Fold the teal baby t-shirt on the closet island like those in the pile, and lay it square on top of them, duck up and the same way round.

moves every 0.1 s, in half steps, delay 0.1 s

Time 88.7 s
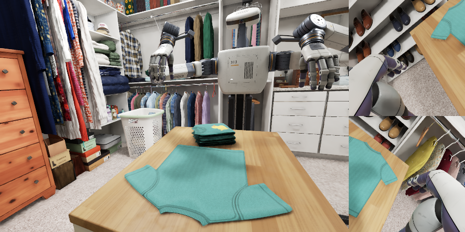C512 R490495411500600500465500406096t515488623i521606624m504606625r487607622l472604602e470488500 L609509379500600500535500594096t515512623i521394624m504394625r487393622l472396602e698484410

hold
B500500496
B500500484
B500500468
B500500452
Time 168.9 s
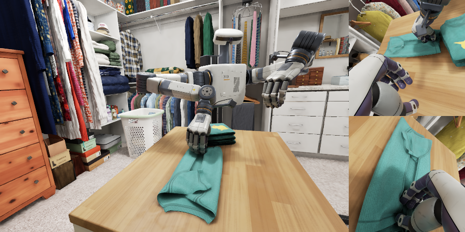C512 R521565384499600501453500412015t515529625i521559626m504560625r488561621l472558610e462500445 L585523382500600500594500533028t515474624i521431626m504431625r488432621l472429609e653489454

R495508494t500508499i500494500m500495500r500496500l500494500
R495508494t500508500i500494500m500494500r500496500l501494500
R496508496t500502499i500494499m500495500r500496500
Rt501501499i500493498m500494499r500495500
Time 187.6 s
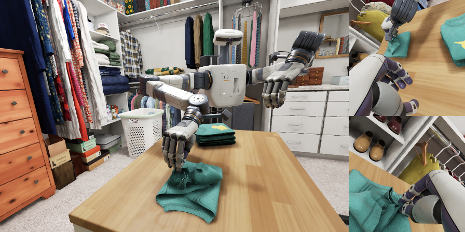C512 R498556342479592467451460422000t515546624i522558627m504543623r488547622l472549609e467503439 L585524382500600500594500533028t515474624i521431626m504431625r488432621l472429609e653489454

R493486487510496493500
R492488486511496495500t507541473
R492490486513496493500
R491492484513496493500
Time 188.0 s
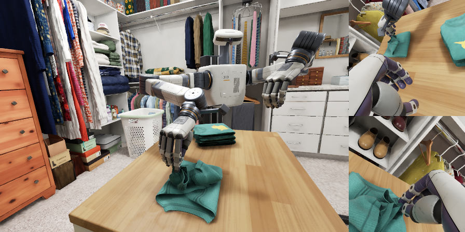C512 R497554340483594472452467419000t515547624i522558627m504543623r488547622l472549609e467502439 L585524382500600500594500533028t515474624i521431626m504431625r488432621l472429609e653489454

R491494484512496492500
R491496484513496493500
R489498486514494492500
R488498484514494492500
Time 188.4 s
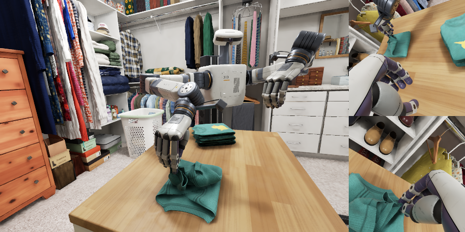C512 R496553337488597480453477415000t515547624i522558627m504543623r488547622l472549609e468501438 L585524382500600500594500533028t515474624i521431626m504431625r488432621l472429609e653489454

R486498483514494492500
R491496484513494493500
R493498490509496495500
hold
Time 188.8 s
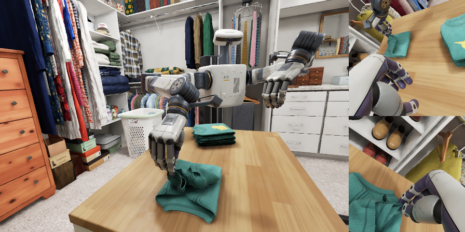C512 R494553334494599490456488411000t515548624i522558627m504544623r488547622l472549609e470500436 L585524382500600500594500533028t515474624i521431626m504431625r488432621l472429609e653489454

hold
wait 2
R500500500
R499500499503500500500
R493500493506498497500
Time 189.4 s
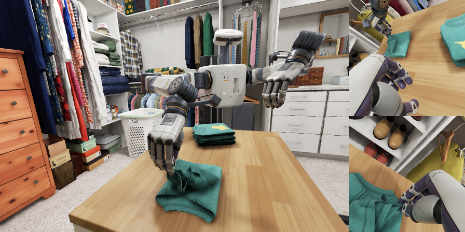C512 R493553334495599490456489411000t515548624i522558627m504544623r488547622l472549609e470500436 L585524382500600500594500533028t515474624i521431626m504431625r488432621l472429609e653489454

R490502487511496495500
R489504483514496492500
R489506483516494493500
R486508483514494495500
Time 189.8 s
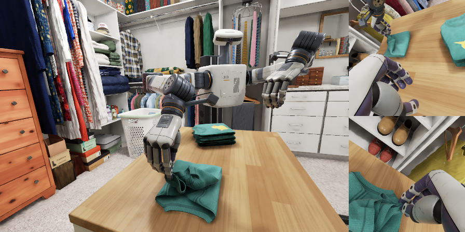C512 R492553332499600498458497409000t515548624i523558627m504543623r488547622l472549609e472500434 L585524382500600500594500533028t515474624i521431626m504431625r488432621l472429609e653489454

R489510486514494495500
R489510486513496493500
R492510486513496493500
R492512486511496495500
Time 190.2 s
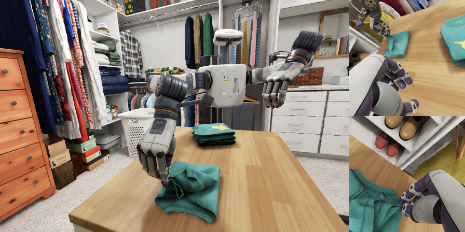C512 R490555329503600507461508408000t515548624i523558627m504543623r488547622l472549609e477500430 L585524382500600500594500533028t515474624i521431626m504431625r488432621l472429609e653489454

R492514488513496496500
R493512490510496496500
R495512491510498496500
R495512491509498497500
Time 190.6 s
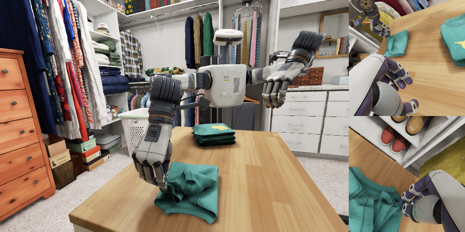C512 R488558327506599516464517408000t515548623i523558627m504543623r488547622l472549609e484502425 L585524382500600500594500533028t515474624i521431626m504431625r488432621l472429609e653489454

R497510494507498499500
R499506496504498499500
hold
hold
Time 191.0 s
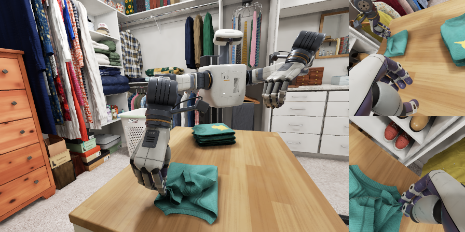C512 R488559326507598519465521409000t515548623i523558627m504543623r488547622l472549609e488503422 L585524382500600500594500533028t515474624i521431626m504431625r488432621l472429609e653489454

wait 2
R499498499t507538476i496470486m501493496r500501500l500501500
R497498497t504520489i498484493m500505500r499509501l498507501
R499496496t501489500i498507499m499523503r499522501l498520501
R499498496t500470501i498517498m499532503r499526500l500526500
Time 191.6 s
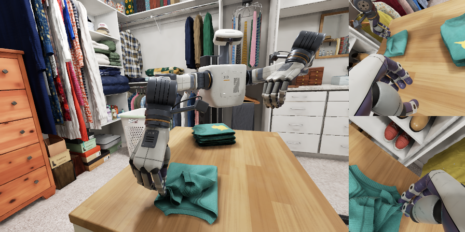C512 R488559326507598519465521408000t515548623i523559628m504544623r488549622l472551609e488503422 L585524382500600500594500533028t515474624i521431626m504431625r488431621l472429609e653489454

R497498494t500466501i498518497m499528503r501518499
R497496494t500472501i499514499m501515500r501510499l502511499
R499484496496498501500t500490500i500505500r501505499l501505499
R501470499490494504500t500499500r500503500
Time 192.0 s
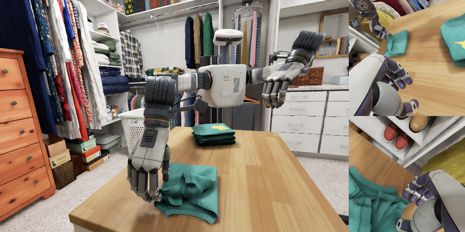C512 R487559325507598519465521408042t515518624i521576625m503575626r488574622l472576610e490503421 L585524382500600500594500533028t515474624i521431626m504431625r488432621l472429609e653489454

R500462500486492505500
R500462503483490505500i500499500
R501468504483488502500
R504474507483486502500
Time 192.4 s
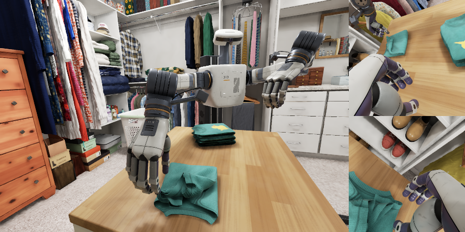C512 R487552325503599511469512406045t515517624i521577626m504576625r488577622l472579609e484500425 L585523382500600500594500533028t515474624i521431626m504431625r488432621l472429609e653489454

R508478512483484502500e455492534
R512480516482482504500e454492538
R516482520479480504500
R521484525479480504500
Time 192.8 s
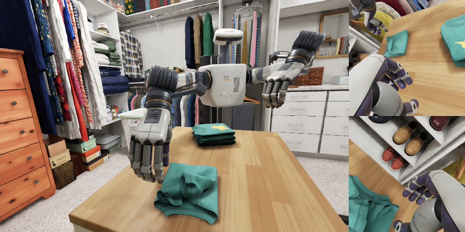C512 R489547326501600500479500402044t515517624i521577626m504576625r488577622l472579609e475499431 L585523382500600500594500533028t515474624i521431626m504431625r488432621l472429609e653489454

R522486526477480502500
R523490528480480502500
R522496526480478502500
R522498526480478499500
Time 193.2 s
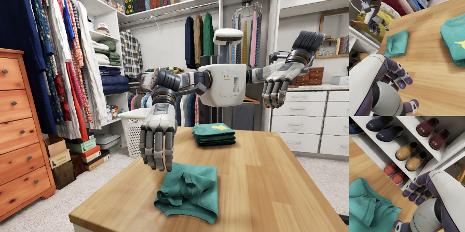C512 R493545331499599485493485401044t515517624i521577626m504576625r488577622l472579609e466500440 L585524382500600500594500533028t515474624i521431626m504431625r488432621l472429609e653489454

R519502523482478498500
R518504525482480498500
R518508522483480497500
R516510523483480497500
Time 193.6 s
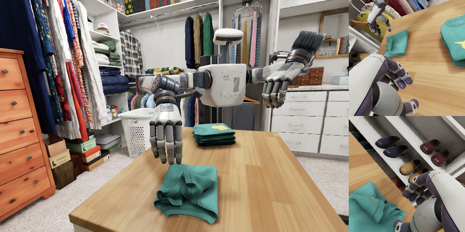C512 R497544335502596472507472404044t515517624i521577626m504576625r488577622l472579609e460501447 L585524382500600500594500533028t515474624i521431626m504431625r488432621l472429609e653489454

R515510519484482498500
R515510519487484498500
R514510517489486497500
R511510514490488498500
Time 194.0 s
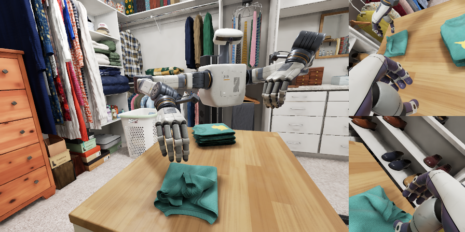C512 R500546338508592463518462409044t515517624i521577626m504576625r488577622l472579609e457502453 L585524382500600500594500533028t515474624i521431626m504431625r488432621l472429609e653489454

R507508510
hold
hold
hold
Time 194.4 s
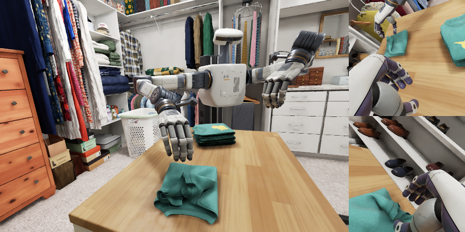C512 R502547340510591459523458412044t515517624i521577626m504576625r488577622l472579609e455502455 L585524382500600500594500533028t515474624i521431626m504431625r488431621l472429609e653489454

R499506499503500500500
R499512496504498502500
R497518494507498502500
R497522491507498502500
R497522491507498502500
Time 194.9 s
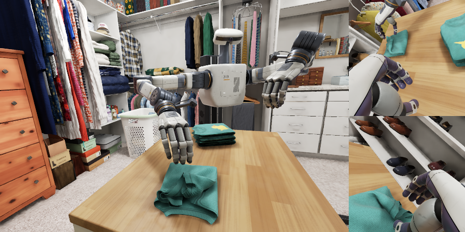C512 R502549340510592461524460411044t515517624i521577626m504576625r488577622l472579609e456502454 L585524382500600500594500533028t515474624i521431626m504431625r488432621l472429609e653489454

R497522491507498502500
R499522490507498502500
R499522490
R500518489
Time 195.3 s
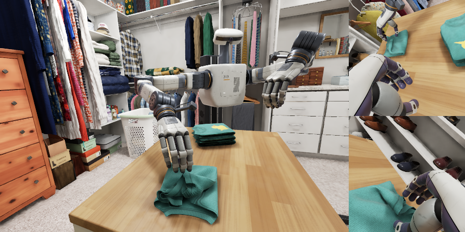C512 R501554338510594466525465410044t515517624i521577626m504576625r488577622l472579609e458503451 L585524382500600500594500533028t515474624i521431626m504431625r488432621l472429609e653489454

R503514492
R503508494
hold
hold
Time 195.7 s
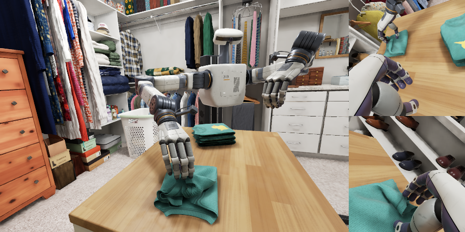C512 R502557337510594467525466410044t515517624i521577626m504576625r488577622l472579609e459503449 L585524382500600500594500533028t515474624i521431626m504431625r488432621l472429609e653489454

hold
Rt500505500i500494500m500495500r500495500l500494500
hold
R500502500i500494500m500495500r500495500l500494500
Rt500504500i500494500m500495500r500495500l500495500
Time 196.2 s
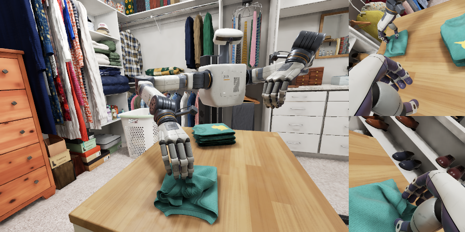C512 R502557337510594467525465410036t515521624i521571626m504572625r488573622l472573609e459503449 L585524382500600500594500533028t515474624i521431626m504431625r488432621l472429609e653489454

Ri500494500m500495500r500495500l500495500
Rt500503500i500494500m500495500r500495500l500495500
Rt500503500i500494500m500495500r500495500l500495500
Rt500504500i500494500m500495500r500495500l500495500
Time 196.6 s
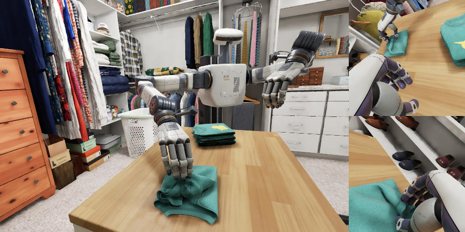C512 R502557337510594467525465410026t515524624i521565626m504566626r488567622l472568609e459503449 L585524382500600500594500533028t515474624i521431626m504431625r488432621l472429609e653489454

Ri500494500m500495500r500495500l500495500
Rt500504500i500494500m500494500r500495500l500495500
Rt500504500i500494500m500494500r500495500l500495500
Rt499504500i500494499m500494499r500495500l500495500
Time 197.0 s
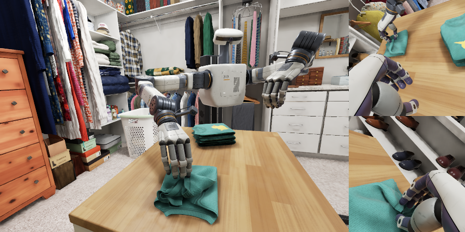C512 R502557337510594467525465410015t516528624i521557626m504560626r488561622l472561609e459503449 L585524382500600500594500533028t515474624i521431626m504431625r488432621l472429609e653489454

Rt499504500i500493499m500494499r500494500l500495500
Rt500504500i500494499m500495500r500494500l500495500
Rt500505500m500496500r500494500l500495500
Rt500505500i500496499m500496500r500494500l500495500
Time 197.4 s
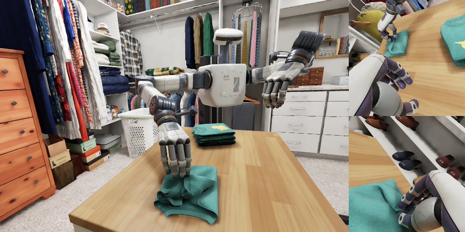C512 R502557337510594467525465410004t515533624i521550625m504553625r488554622l472555609e459503449 L585524382500600500594500533028t515474624i521431626m504431625r488432621l472429609e653489454

Rt500505500m500495500r500494500l500495500
Rt500506500l500496500
Rt500507500m500497500
Rt500507499
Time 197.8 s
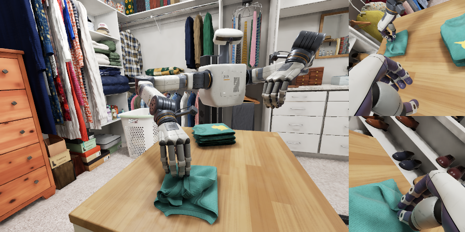C512 R502557337510594467525465410000t515536625i522550625m504548625r488547622l472549609e459503449 L585524382500600500594500533028t515474624i521431626m504431625r488432621l472429609e653489454

Rt500509499
Rt501512496i499495498m500498499
Rt503529487i498486494m500493496
Rt506542475i497477488m501489493
Rt507544472i496474487m501488493
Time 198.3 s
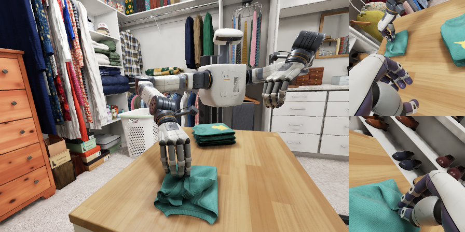C512 R502557337510594467525465410000t514543624i523551626m504546625r488547622l472549609e459503449 L585524382500600500594500533028t515474624i521431626m504431625r488432621l472429609e653489454

Rt507539474
R500502500
Rt508537476i496474486m501488493
R500502497
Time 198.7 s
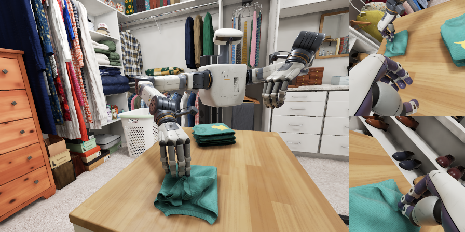C512 R502557337509594467525465410000t514547622i522551626m505547625r488547622l472549609e459503449 L585524382500600500594500533028t515474624i521431626m504431625r488432621l472429609e653489454

R500502497
hold
R500502500
R500502500
hold
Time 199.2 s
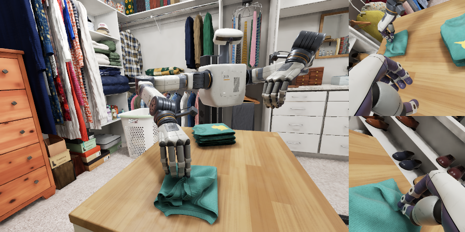C512 R502558336510594467525465410000t514548622i522551626m504547625r488547622l472549609e460504448 L585524382500600500594500533028t515474624i521431626m504431625r488432621l472429609e653489454

R500502500
R500502500
hold
hold
hold
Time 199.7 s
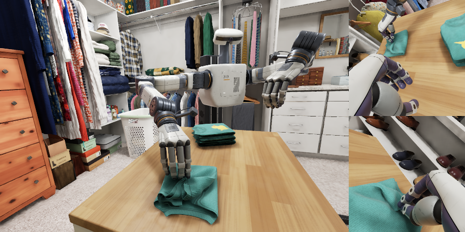C512 R502558336509594467525465410000t514548622i522551626m504547625r488547622l472549609e460504448 L585524382500600500594500533028t515474624i521431626m504431625r488432621l472429609e653489454

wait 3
R503496497501500501500
R504492496503500503500
R506488495504498504500
R504486493507498504500
R506484492507498504500
